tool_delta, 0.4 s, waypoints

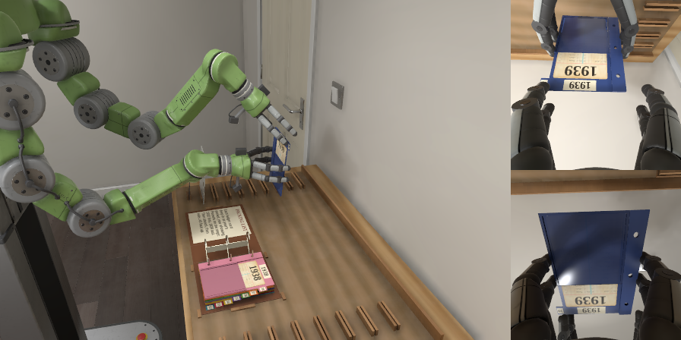R 63 502 1004, 97 10 24, -24 0 97, 121, tips 19 -69 147, 18 68 147, -18 69 147, -18 -68 147. L 69 392 1021, 65 74 16, -24 0 97, 126, tips 18 75 146, 18 -76 146, -18 -75 146, -18 75 146. Base. Camera 719, -1 46 89, 100 1 0

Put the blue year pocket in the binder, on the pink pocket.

R520441476500532500485t500507501i500489503m500489503r500511502 L529533458500508500500t500501500i500500500m500500500r500499500 B500500500
